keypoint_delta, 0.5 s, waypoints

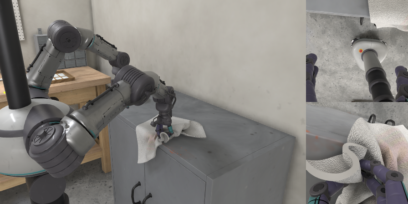R 40 436 811, 4 100 7, -81 -1 58, 0, tips 0 -7 95, 8 7 95, -8 1 97. L -129 337 921, 0 100 0, 56 0 -83, 83, tips 0 50 96, 8 -49 97, -8 -49 97. Camera 1351, 0 34 94, 100 1 0

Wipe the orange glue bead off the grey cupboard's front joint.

R492503509504499509504499509t500530472i500475483m500470475 L500500500
